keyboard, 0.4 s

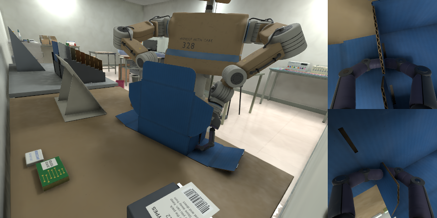R -30 345 612, 2 87 -50, 53 -43 -72, 0, tips 0 -7 122, 0 6 133. L 140 348 494, -39 82 -43, -71 3 71, 0, tips 0 9 129, 0 -6 130. Base. Camera 352, 3 38 93, 100 -8 0

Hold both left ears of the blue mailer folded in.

R> d1 r5 w1 q4 L> d10 w14 q4
